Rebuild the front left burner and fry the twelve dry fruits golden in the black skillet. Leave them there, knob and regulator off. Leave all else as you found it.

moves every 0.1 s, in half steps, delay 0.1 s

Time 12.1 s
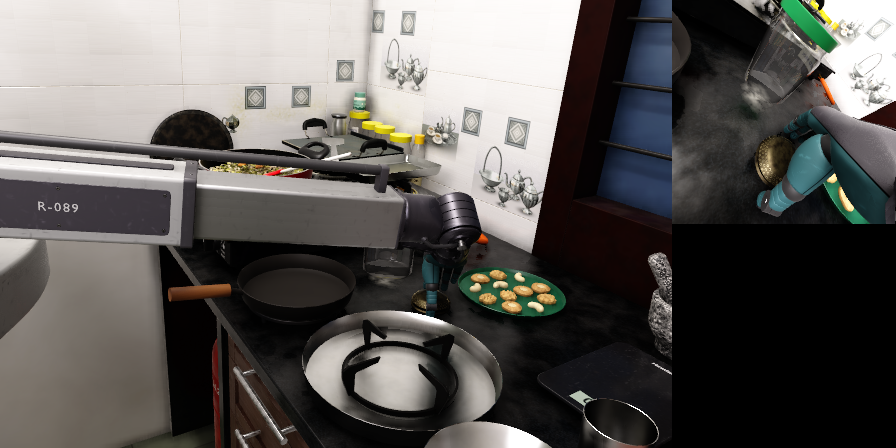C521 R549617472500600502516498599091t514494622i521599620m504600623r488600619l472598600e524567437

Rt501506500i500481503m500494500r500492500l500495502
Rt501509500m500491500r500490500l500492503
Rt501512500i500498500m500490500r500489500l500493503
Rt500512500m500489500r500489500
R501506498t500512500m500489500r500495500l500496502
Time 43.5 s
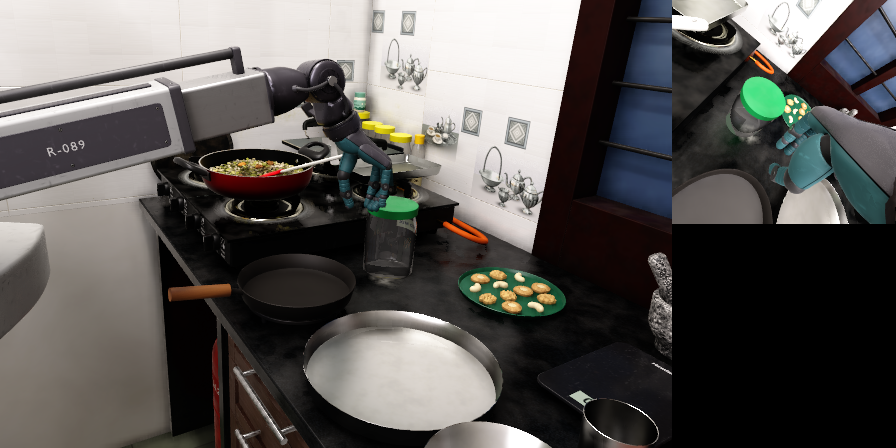C521 R519577477492599492594510533023t516529622i521566623m504566623r488566619l472571608e476529457

R588534415504500498500
R588536415505498497500
R588538415504498495500
R588536415505500494500
R584534417504500493500
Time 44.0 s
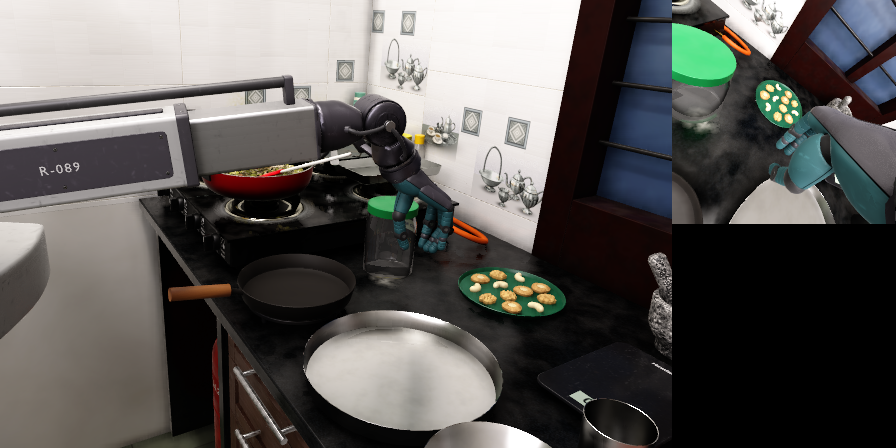C521 R544587453495600497594506535023t516529622i521566623m504566623r488566619l472571608e497538437

R577534421504500493500
R565530432504500493500
R552524444502500494500
R536516459501500496500
R521510473
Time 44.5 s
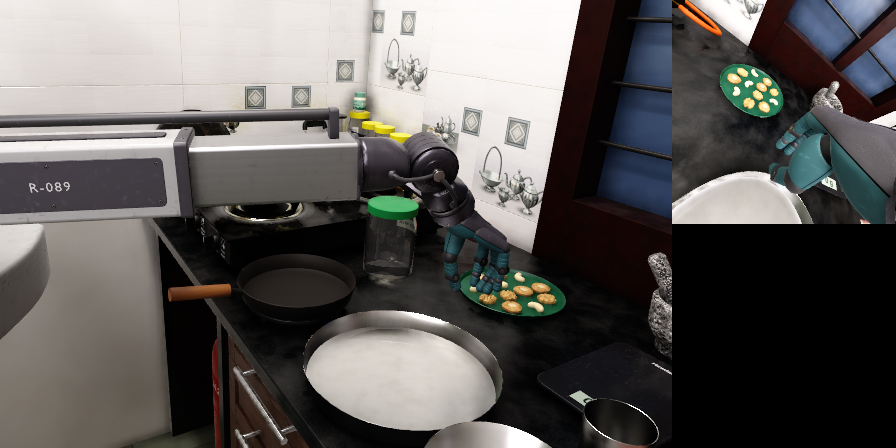C521 R558594439499600500594501535023t516529622i521566623m504566623r488566619l472571608e509545423

R509504487
R504502495501500498500
R501500498
hold
hold
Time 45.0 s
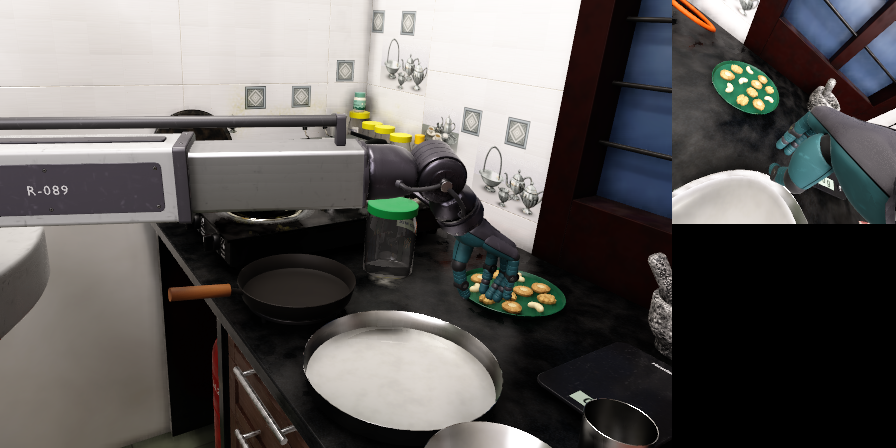C521 R559594437500600500594500535023t516529622i521566623m504566623r488566619l472571608e510546421

hold
R498500499
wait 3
Rt499499500i499502500l500501500
Rt499491502i499511501m500493496r500497499
Rt499478502i497524499m500482486r501485493l503489498
Rt500469500i496531496m501477475r502474478l507471488
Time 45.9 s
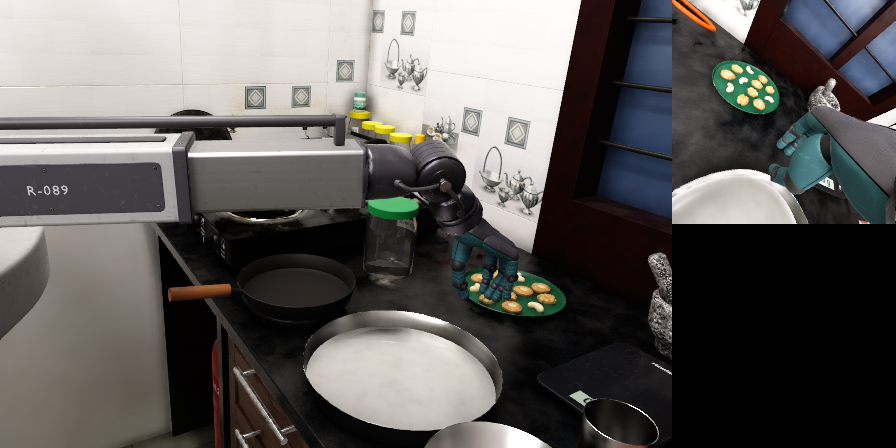C521 R559594437500600500594500535034t515519624i520578624m504557618r488561617l473568608e510546421

Rt501471498i496525495m502480472r503473467l509466472
Rt500482497i497514496m501490483r502482473l508476468
Rm501495492r501493485l504490476
Rm500498494l502498489
Rt500499500r501499497l501499495
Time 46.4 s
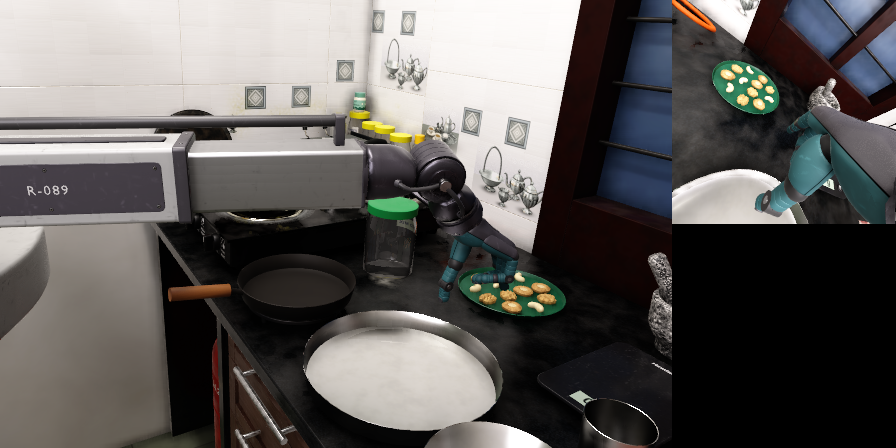C521 R559594437500600500594500535065t515491622i516603619m506537591r491533584l481533574e510546421

Rr501499495l500500498 B501498501
B505494505
B511487511
R503502497 B517479518
B523472524
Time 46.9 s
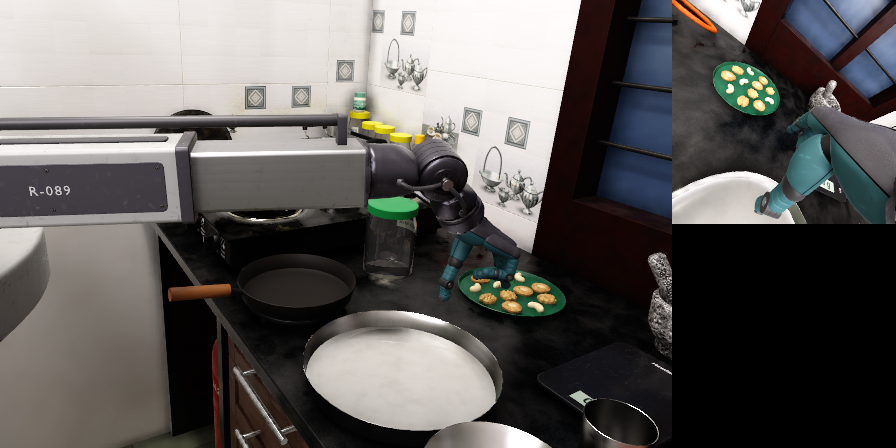C521 R561594438500600500593500537065t515490622i515603619m506537587r492532579l482533571e513546420

B528466529
B533461534
B537456538
B541452542
B544449545
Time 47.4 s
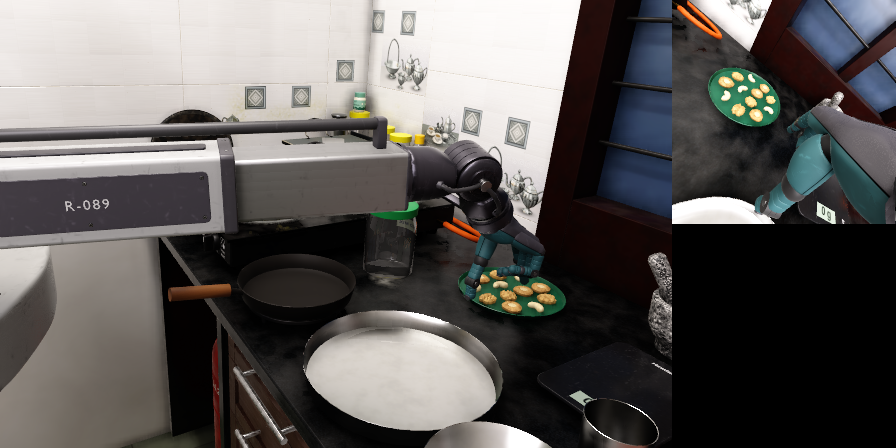C521 R574594444500600500587500550065t515490622i515603619m506537587r492532579l482533571e528546420

B546447547
B547446547
B547446548
B546447547
B544448546
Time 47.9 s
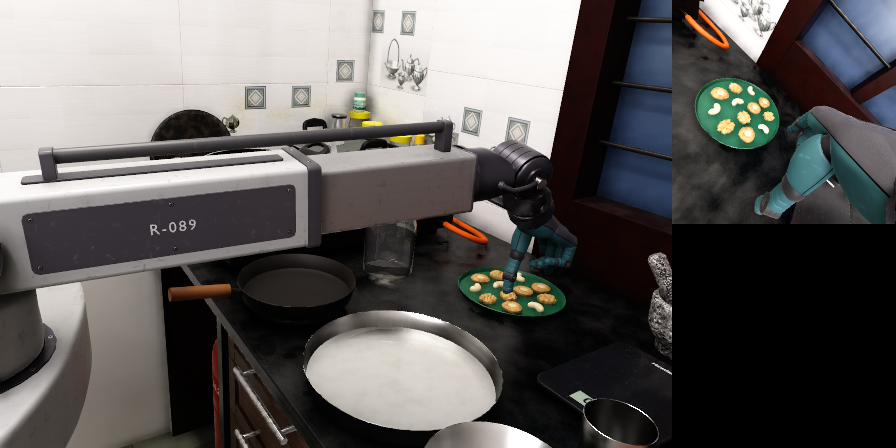C521 R588594453500600500578500562065t515490622i515603619m506537587r492532579l482533571e548546423

B542450544
B539454540
B536459536
B531464532
B525469527
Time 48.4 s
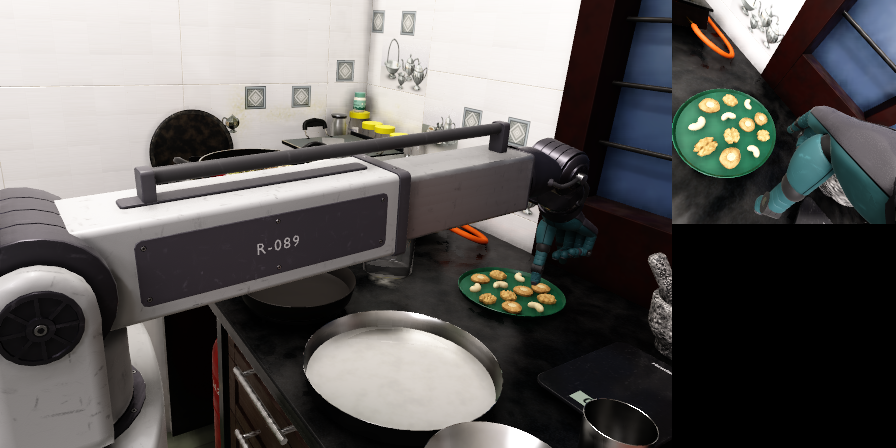C521 R600594464500600500568500573065t515490622i515603619m506537587r492532579l482533571e564546428

B520475521
B514483515
B508490509
hold
hold
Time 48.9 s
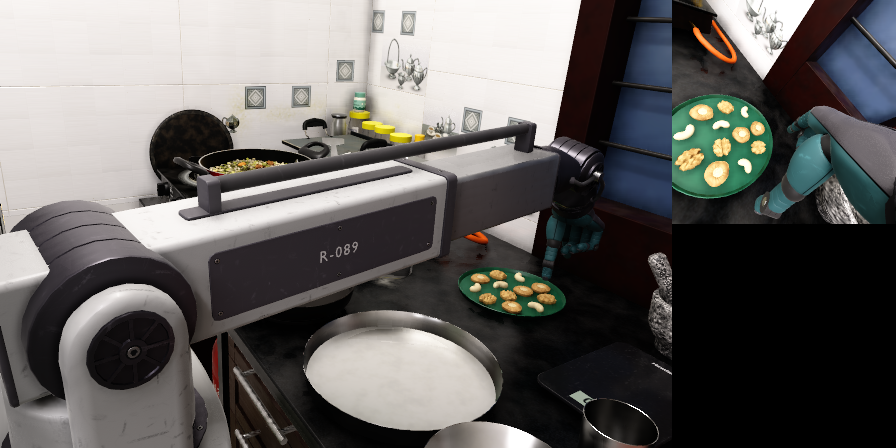C521 R604595469500600500563500577065t515490622i515603619m506537587r492532579l482533571e569546430

hold
hold
hold
R500506506500498500500t500503500i500498501
R497516513500494500500t500507500i500495502
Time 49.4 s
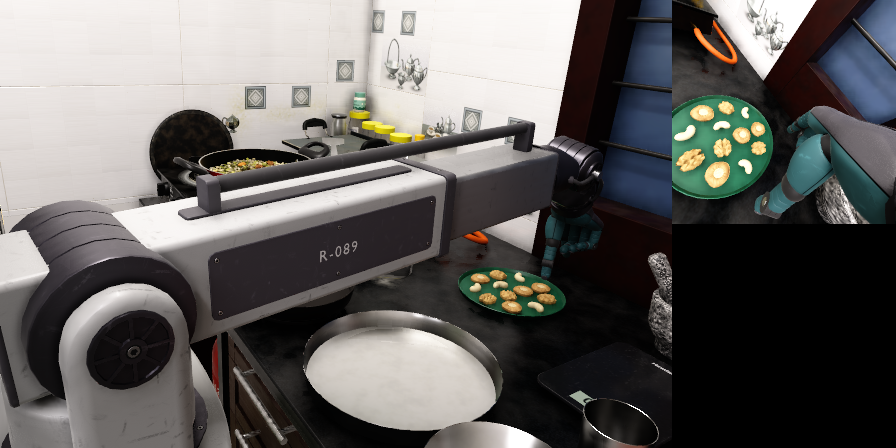C521 R603595469500600500563500578063t515492622i516602619m506537587r492532579l482533571e569546430

R495528524499488502500t500509500i500492502
R494540534499484502500t500510500i499490503
R492552546499480502500t500509498i499491500
R488560550499478502500t500511491i500492495
R486556549499480502500t500511487i500492489
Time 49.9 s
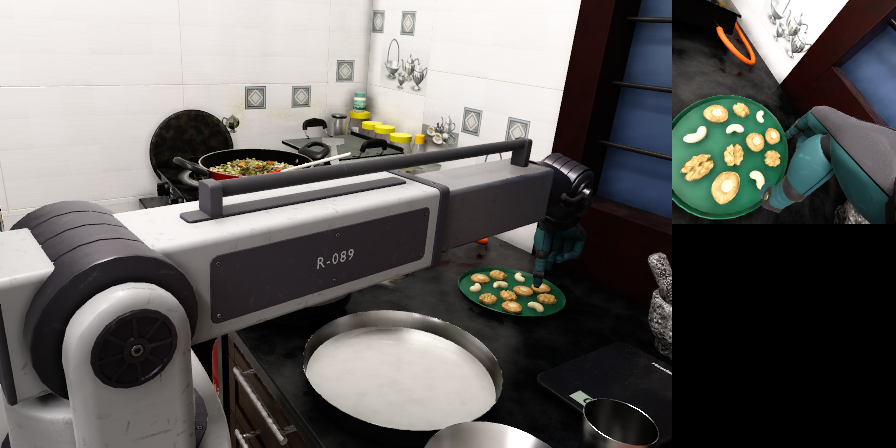C521 R601606479499600498551502586041t515507619i515589620m506537587r492532579l482533571e571556438

R488546540500484500500t501509488i501491486
R493532529500488500500i502490489
R495522517502492501500t501505496i501496494
R499510507502496501500t501505498i501496498
Rt501508498i501494498m500499499r500499498l501500499
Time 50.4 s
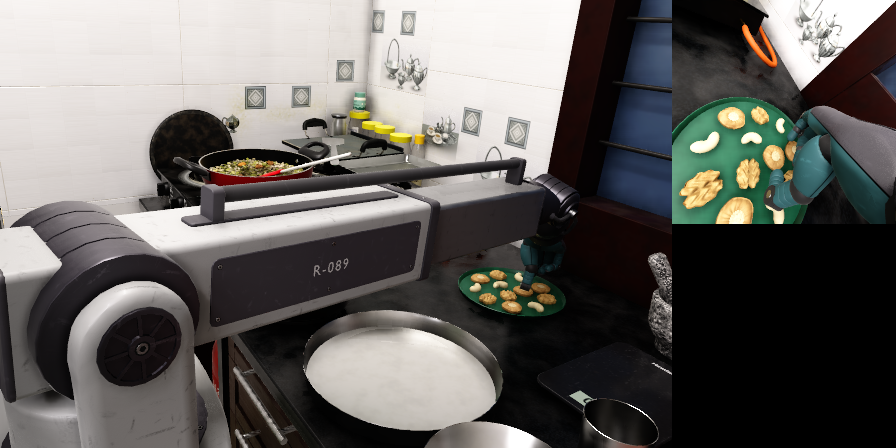C521 R599614486499600498542503591024t517518606i517578605m506537587r492532579l482533571e572563444

R501498498t500501500i500498500m500499500r500500499l501500500
Rt500502499i500497499r500500499
R501502498t500499500i500501501m500500501l500500501
R503508500i500501500
R503518500
R504526498
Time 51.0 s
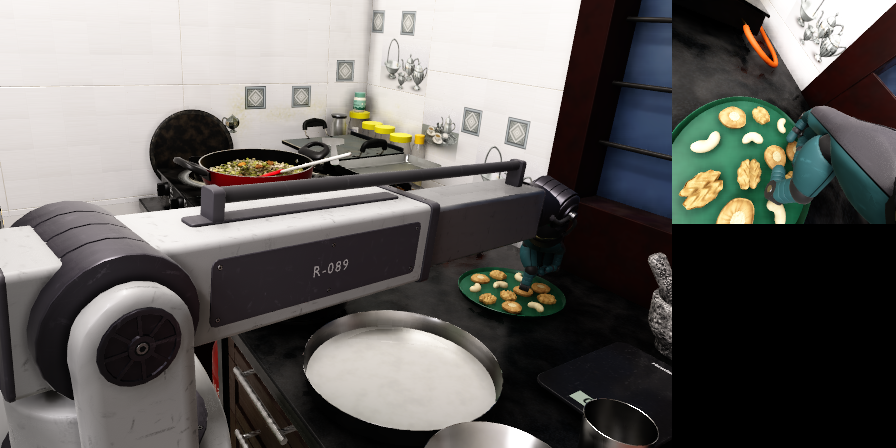C521 R599616486499600498542502591020t517521606i517575605m506536587r492532578l482532571e572564444

R504528498
R501522498
R501514498
hold
hold
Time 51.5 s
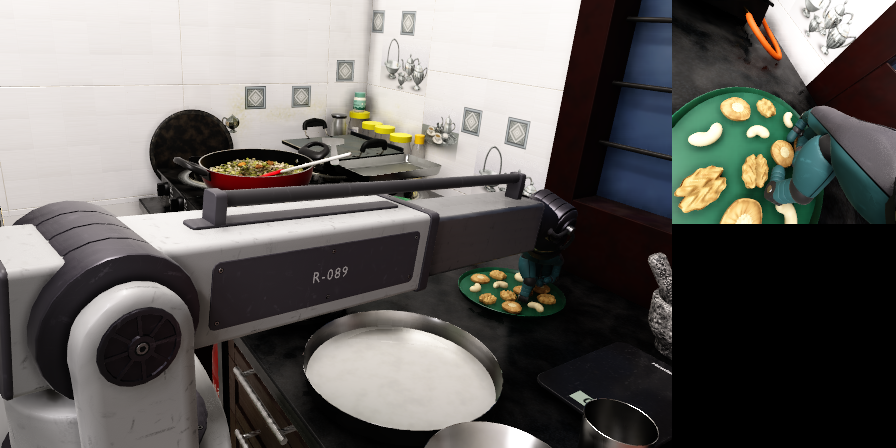C521 R599621486499600498542502591020t517521606i517575604m506536587r492532578l482532571e573568444

Ri499501501
hold
hold
hold
R501500498
Ri499501502
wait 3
Rt500501499i500498500
Rt500504499i500495500
Ri501494500
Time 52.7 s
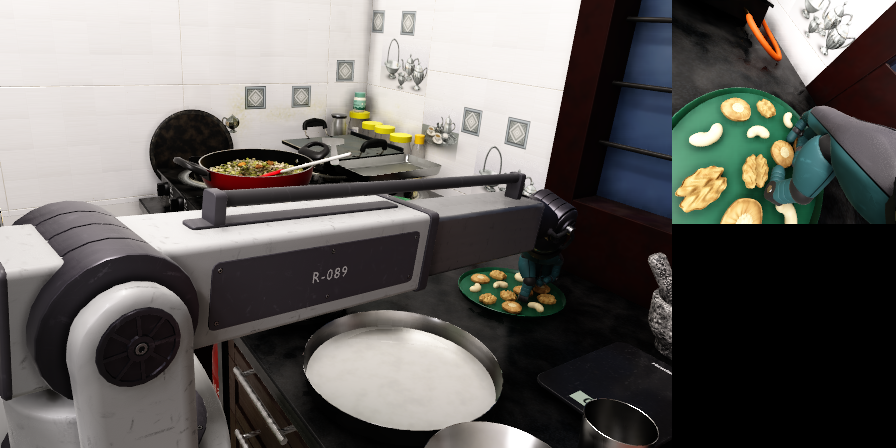C521 R599620486499600498542502591019t517521605i517575606m506536587r492532578l482532571e572568444

Rt501504499i501495500
Ri501495499
Rt500498500i500499500
R501502498t499500500i500497499m500500498r500499498l501500499
Rt499503499i500496498m501498496r500499496l501499496
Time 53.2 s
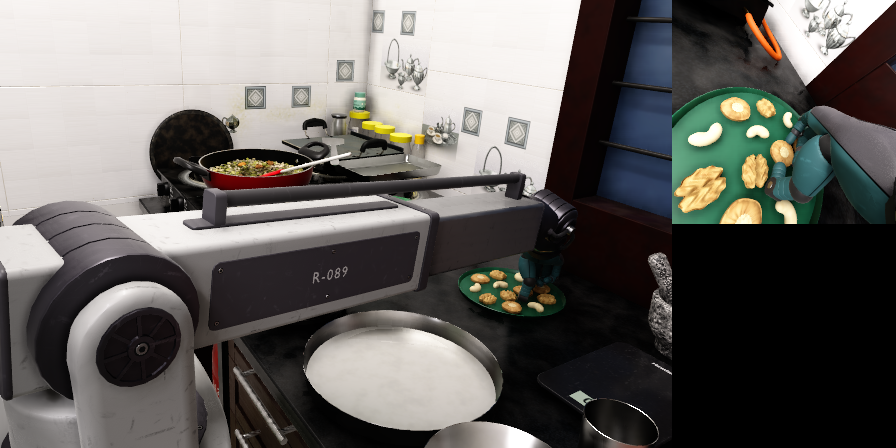C521 R599621486499600498542502591014t517523604i517570605m506536587r492532578l482532571e573568444

Rm501498496l502499496
Rt501504499i501495499m500498496r500499496l502499496
Rt500504499m500498496r500499496l501499496
Rm500498496r500499496l501499496
Rm500499496r500499496l501500497
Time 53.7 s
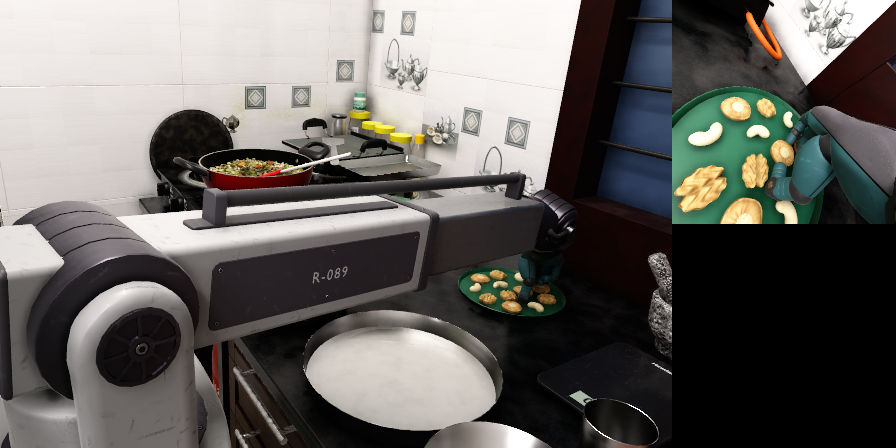C521 R599621486499600498542502591011t517525604i518568605m507533581r492530573l483531564e573568444

R501500498m500499496r500499496l501500497
R501496498
R500492500m500500497r500499496l500501498
R494484500
R484478500499502502500
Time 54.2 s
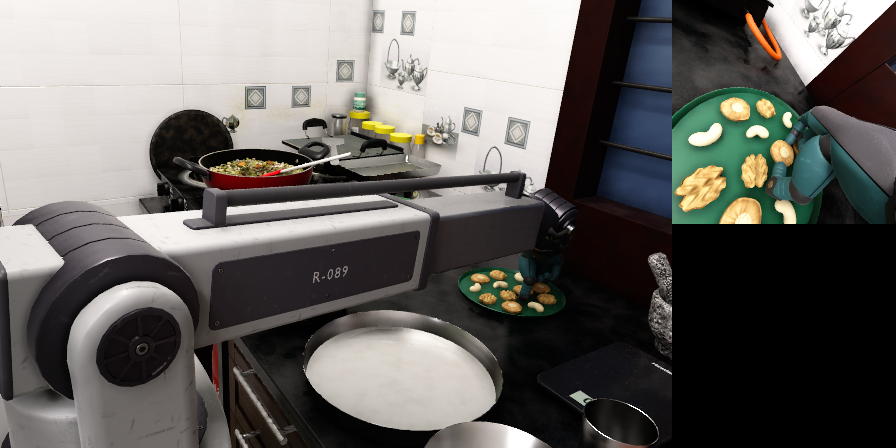C521 R599620486499600498542502591010t517525605i518568605m507532575r492529568l483531559e572567444

R466474497496506502500m500501498r500501498
R443474495495510503500
R419476493495516506500
R402480494493520508500
R392484490491522508500
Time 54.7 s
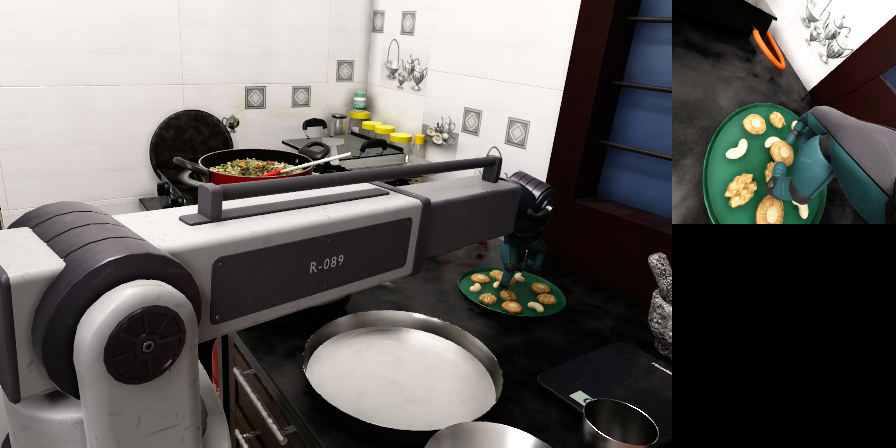C521 R581613485495600494552508585010t517525605i518568605m507533573r492529566l483531559e555560445

R390488489491522508500
R389488487492522506500
R389488487493522505500
R390486489493522505500
R390488489493522505500
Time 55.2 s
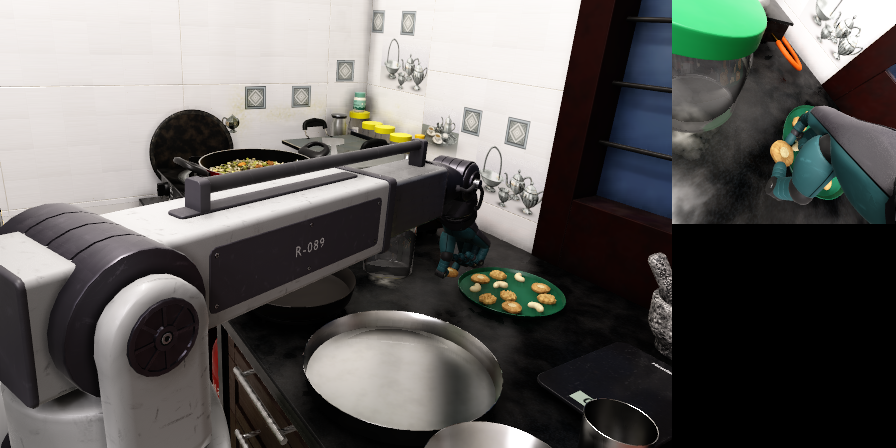C521 R554610482489599490566515574011t517525605i518568605m507533573r492529566l483531559e526556444

R389488490495522503500
R388488492497522503500
R388488492497522503500
R389488493496522502500
R389488496497522500500
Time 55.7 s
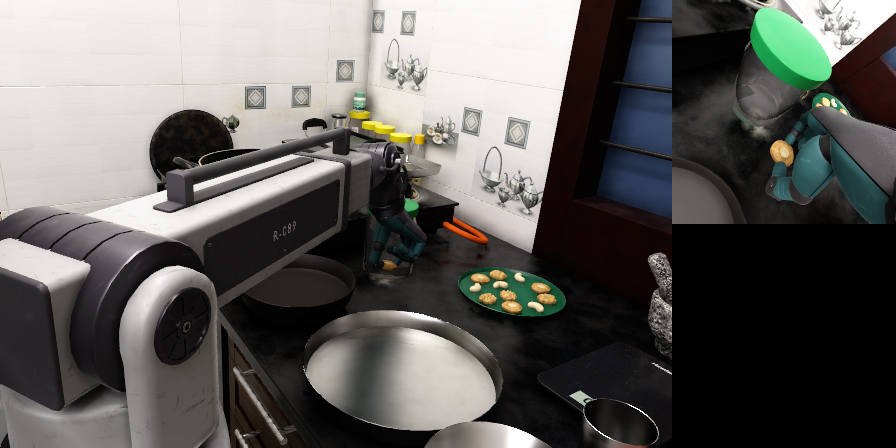C521 R524607480485598489579519558011t517525605i518568605m507533573r492529566l483531559e498553443

R387488499499522502500
R388490500500522500500
R390492502500520500500
R401494501500518500500
R418496503500514500500
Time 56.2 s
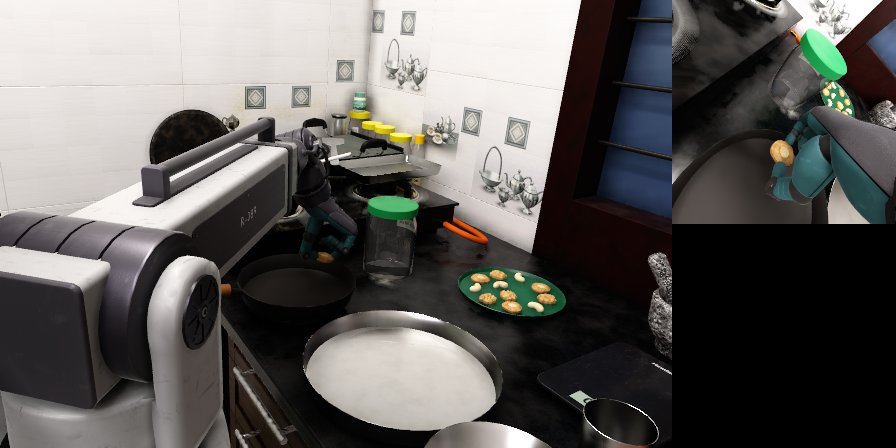C521 R494604479484598492589517541011t517525605i518568605m507533573r492529566l483531559e472551444

R442498502500510500500
R463498502502506501500
R484500500
hold
R503500500499500502500
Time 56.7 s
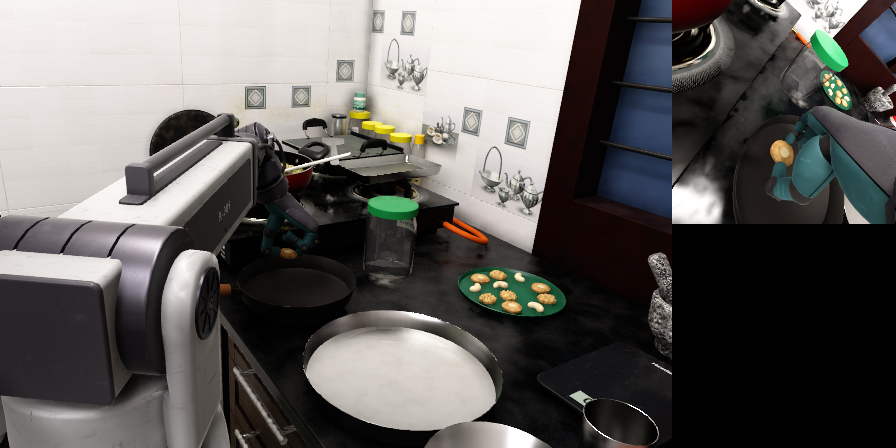C521 R482604480484599494592517535011t517525605i518568605m507533573r492529566l483531559e464551444

hold
hold
R503504500501504498500
R503510500501510496500
R502520501502518491500
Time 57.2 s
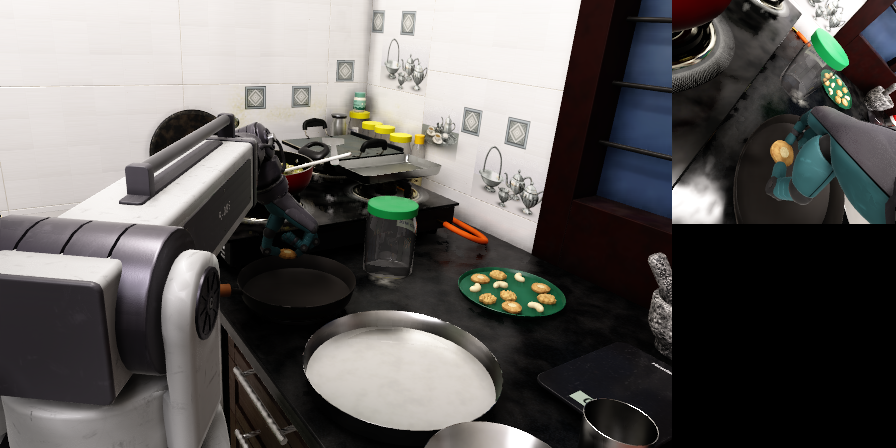C521 R482605480485599494593516533011t517525605i518568605m507533573r492529566l483531559e463552445

R502528504504522490500
R502532504502520491500
R502534501502514494500
R503526500
R503518500t500502498i500497499r499500498
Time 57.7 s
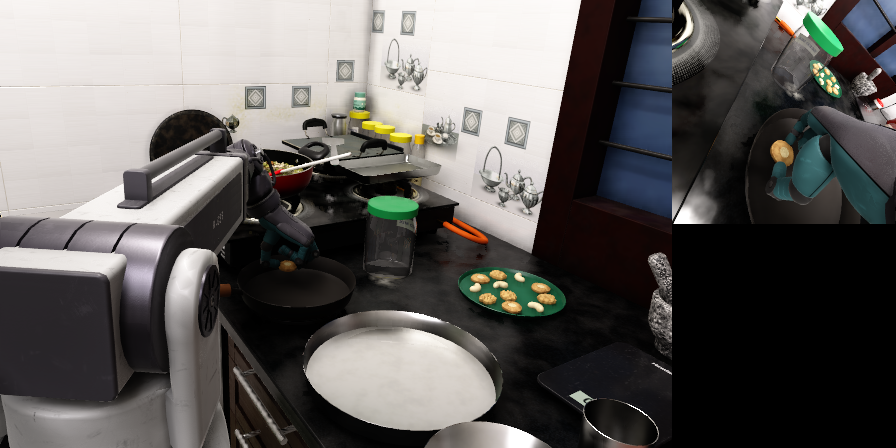C521 R482613481491600499598509519011t517525605i518568605m507533573r492529566l483531559e459559447

R503508500500500500500t500501500i500499500r500500499
Rt500499500i500501500r501500500
Rr501500500
Rt500499500i500501500
Rt500498500i500502500m500500501r499500501
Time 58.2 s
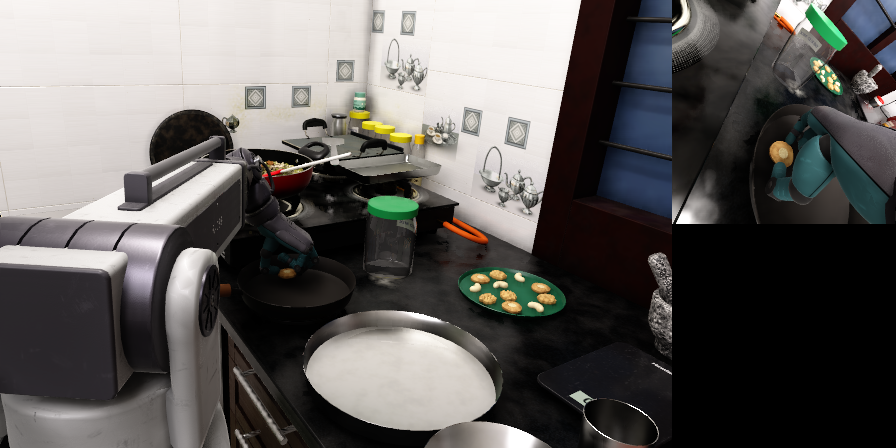C521 R482614481491600499598509519012t517524605i518570605m507533573r493529566l483531559e459560447

Rt499497501i499505500m500501507r499500504l500500506
Rt499497500m500502510r499499505l499500505
Rt500499500m500503509r499500505l499501508
Rm500502507
Rr500501503l500501505
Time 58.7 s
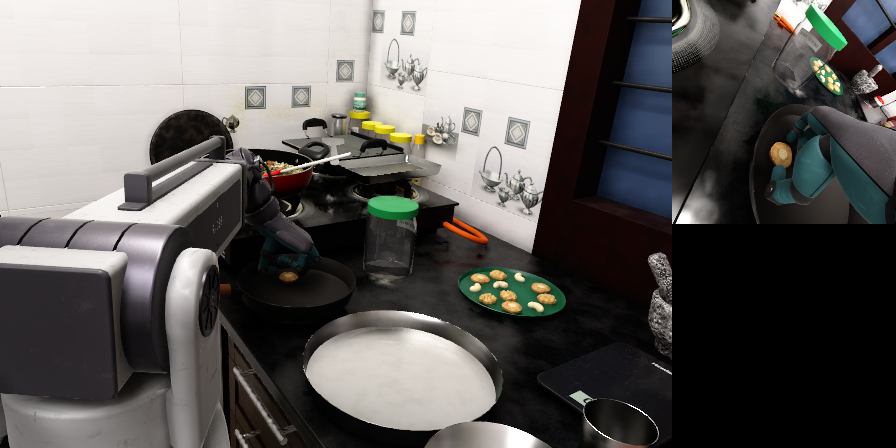C521 R482614481491600499598509519019t517521605i517575605m507535583r492529573l482531566e459560447

Rr500501503l500501504
Rm499501501
Rr499501502
hold
hold
R503496500
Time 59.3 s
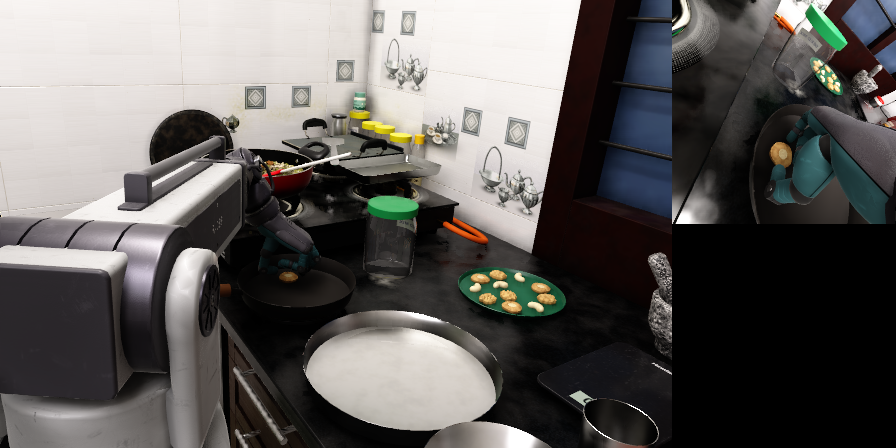C521 R482614481491600499598509519019t517522605i517575605m506536586r491531578l481532570e459560447

R504490498t500502499i500498500
R514482499t501505499i501495500
R528474498498500499500i501495500
R554470497498500496500t500504500i500495500
R576470492497498495500t500502500i500496500
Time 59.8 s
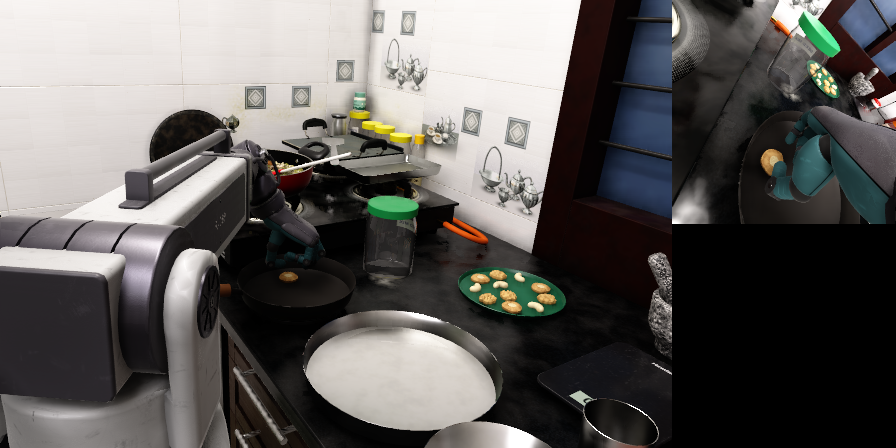C521 R490608480493600498598507519011t517527604i517569606m506536586r491531578l481532570e463556448

R599476491495498496500
R616482490493498496500t499498499i500499499
R624492489494498498500t500502499i501495498m500500499r500500498l501500499
R627498489494498500500t500499500i500499500m500500501r500501500l501500501
R630506489495496503500t501500500i500499500m500500501l501500501
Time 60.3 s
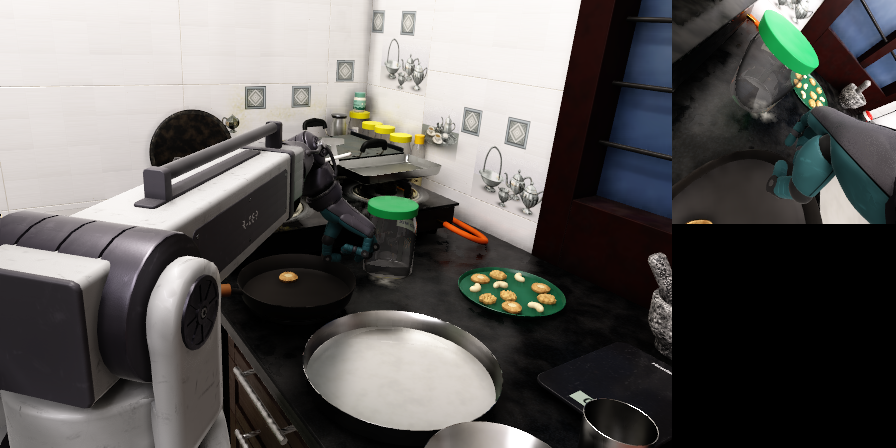C521 R520605477494599492598508521009t517527604i518566605m506536586r491531578l482532570e487553448

R628510490496496505500t500501501i499502501
R630514489498496506500i500501500
R628516487499496507500t500501500
R628516487502496507500
R628516487503496505500
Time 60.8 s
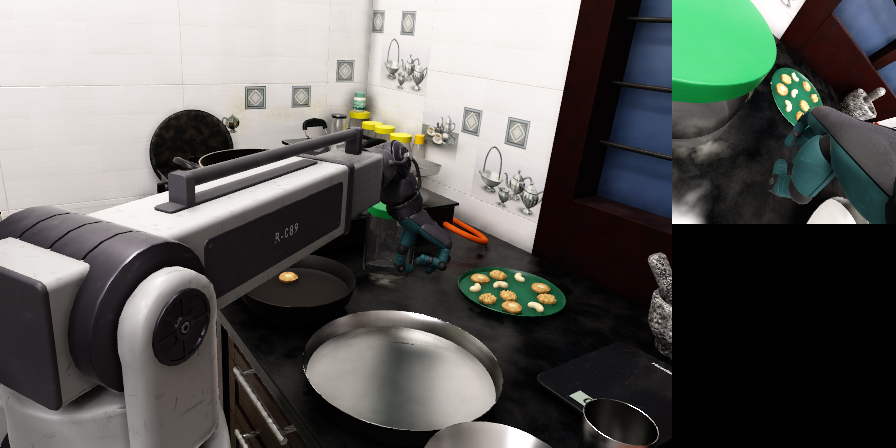C521 R550609475488599490596514524008t517528604i518567605m506536587r491532578l482532571e518555448

R627514486505494504500
R628514485504492501500
R628512485504492501500
R625512485506492500500
R611510486506494500500
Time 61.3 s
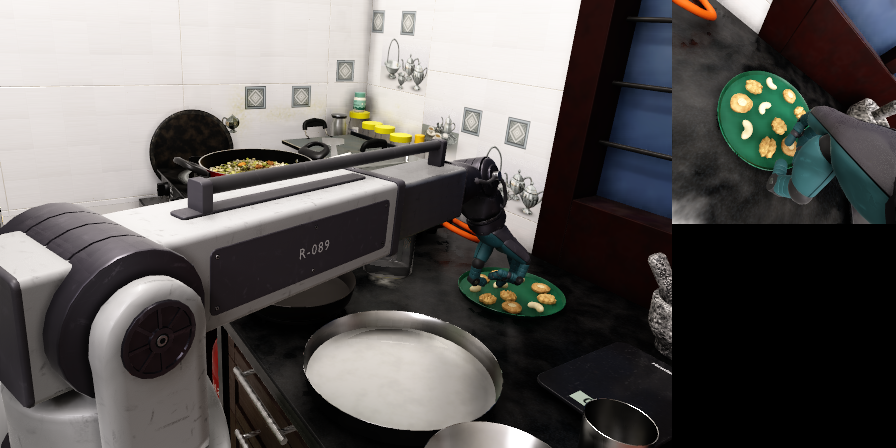C521 R586612471486599493594516531008t518528604i518567605m506536587r491532578l482532571e549557445

R593510488507494498500
R567506490
R543504493
R521502497501498498500
hold
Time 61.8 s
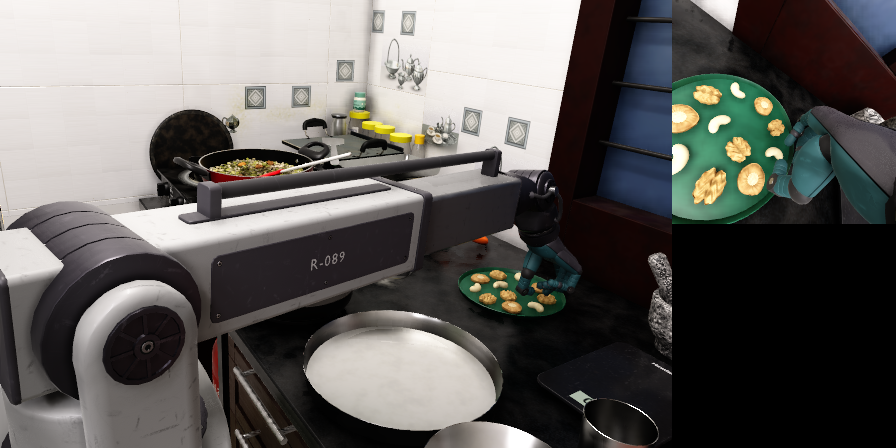C521 R599613469487599495593514535008t518528604i518567605m506536587r491532578l482532571e563559442

hold
hold
hold
R501510498
R500520500
R502528501
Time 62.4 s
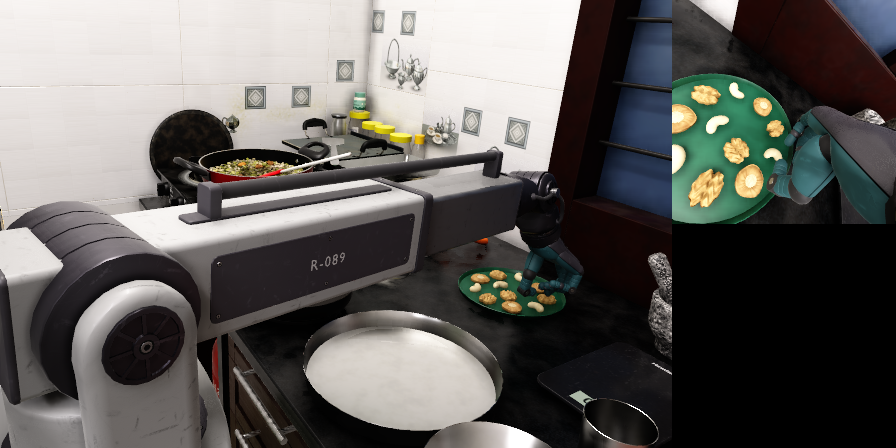C521 R599615469487599495593514535008t518528604i518567605m506536587r491532578l482532571e562561442

R502530501502500501500
R500522500
R501514498
R501506498
hold
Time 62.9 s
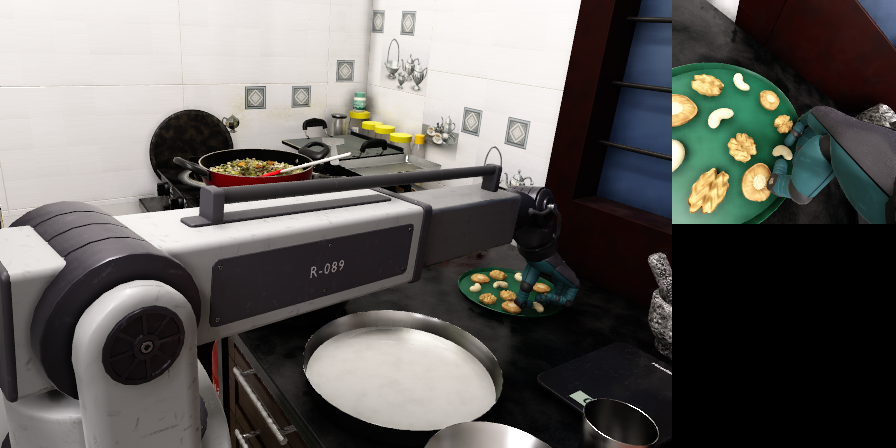C521 R599620470487599495593514535008t518528604i518566605m506536587r491532578l482532571e563565442

Rt500502500i500499500
Rt500505500i500496500
Ri500496500
Ri500496500
Rt500502500i501495499
Rt500502500i501495499
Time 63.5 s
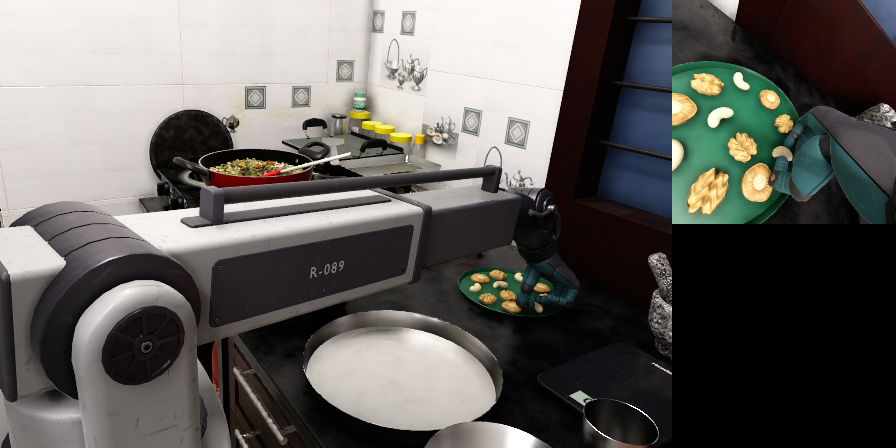C521 R599620470487599495593514535001t518533604i518562605m506536587r491532578l482532571e563565442

Rt500502500i501495499
Rt500499500i500499500
Rt500501498i500498499m500500498r500499498l501500499
Rt500503497i500497498m501498496r500499496l501499496
Rm501498496l502499496
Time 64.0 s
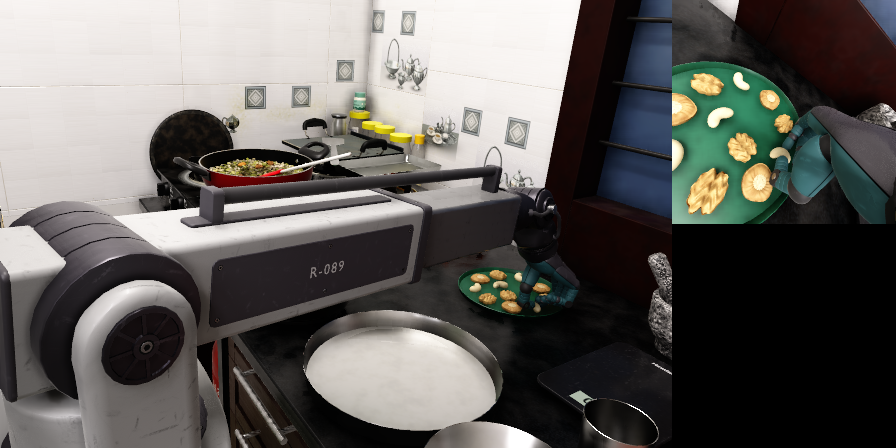C521 R599620470487599495593514535000t517534604i519558604m506536586r491531578l482532570e563565442

Rt501504498i501496498m500498496r500499496l502499496
Rm500498496r500499496l502499496
Rm500498496r500499496l501499496
Rt500503498m500499496r500499496l501500497
Rm500499496r500499496l501500498
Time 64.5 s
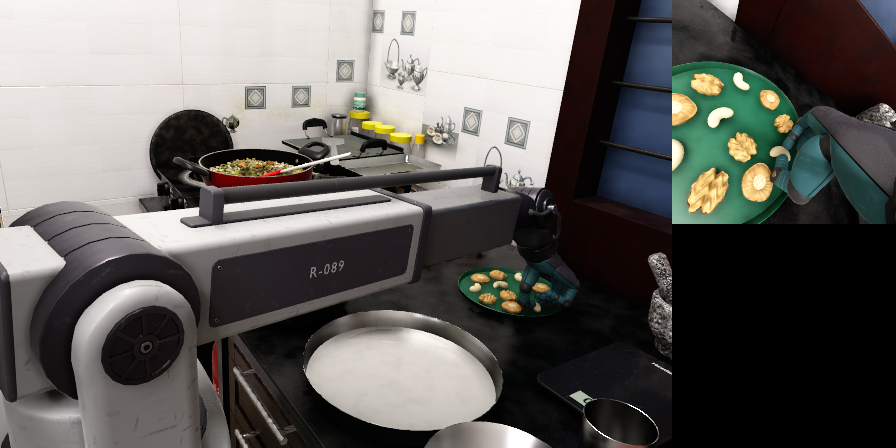C521 R599620470487599495593514535000t518536604i519558603m507533579r491530572l483530563e563565442

R501498498m500499496r500499496l500500498
R500492500
R496484499t500503497m500500498r500500496l500501499
R487478499500502500500
R466474502497504500500m500501498r500500497
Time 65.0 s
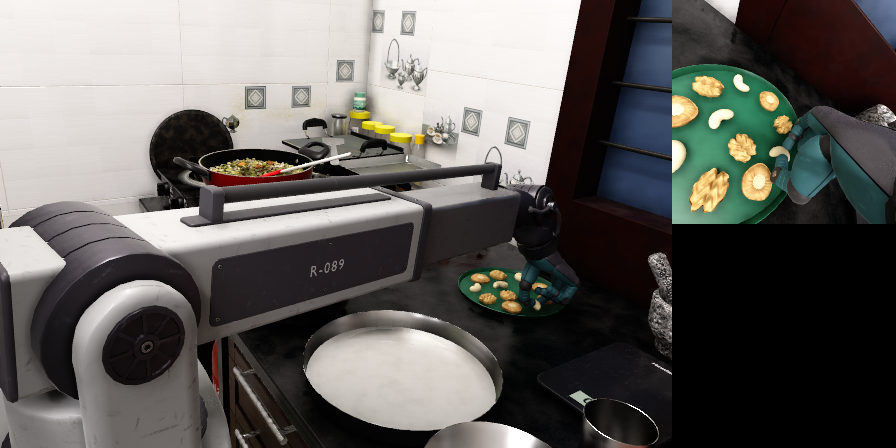C521 R598618470487599495593514535000t518536605i519557603m507532574r492529568l483531559e561563442

R444474504497506500500
R419478504496508502500
R401482504496510502500
R387484505496512502500
R383484503496512502500i500497499r500500497
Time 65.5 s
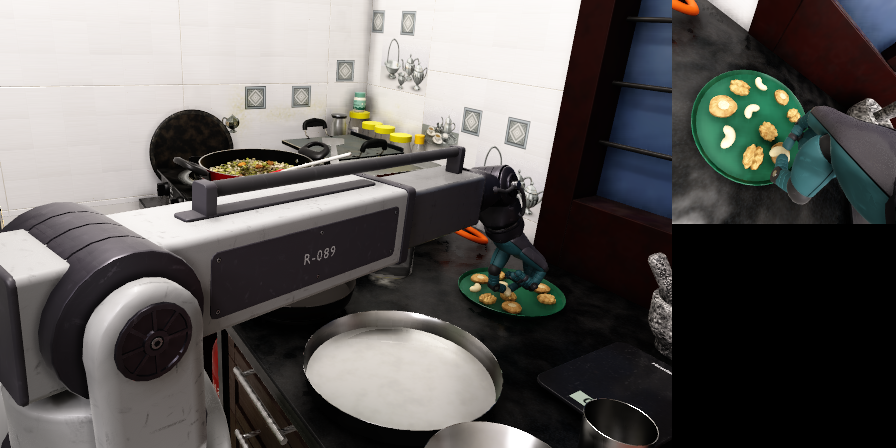C521 R578612471486599494595515527000t518536605i519557603m507533573r492529567l483531559e541558444

R381484505497512500500
R383484503496512499500
R383484503497512497500
R383482503498510499500
R381482502500510497500
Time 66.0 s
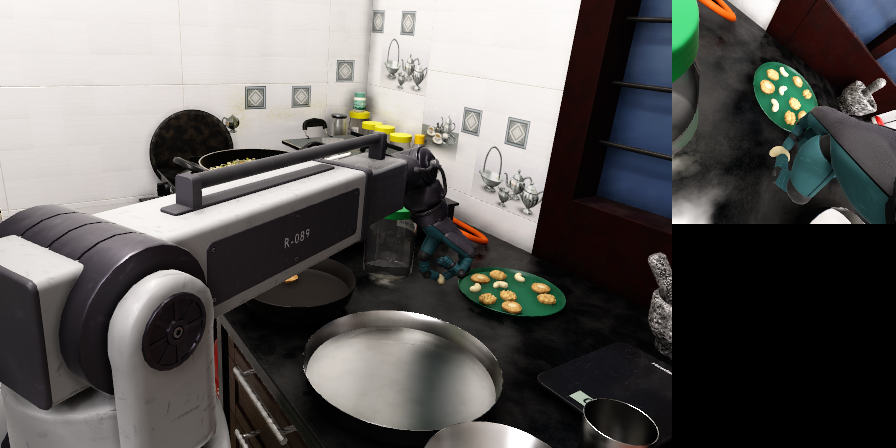C521 R547608472487599493598514516000t518536605i519557604m507533573r492529566l483531559e511554445

R382484501501510498500
R382488501501510498500
R382492501503508500500
R384502502503508503500
R384510502503508505500
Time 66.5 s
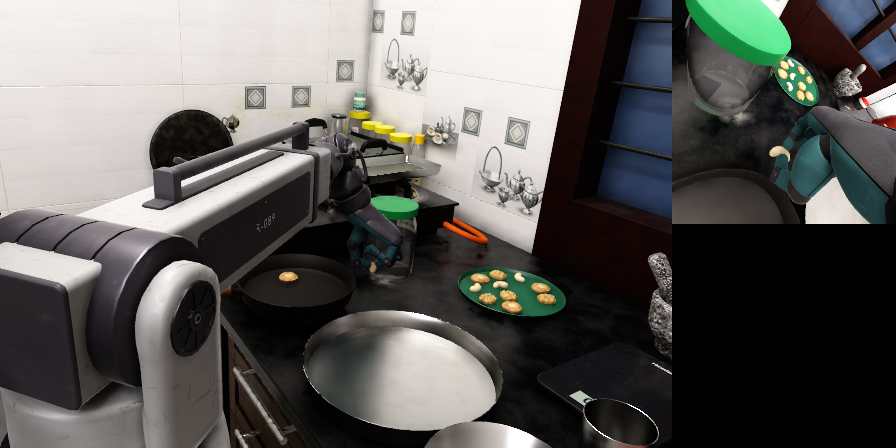C521 R515605472490599496599511508000t518536605i519557604m507533573r492529566l483531559e484553444

R392520501503508508500t500504496
R404528501503508508500
R426532499503506508500
R448532499502504507500
R472524499500502506500
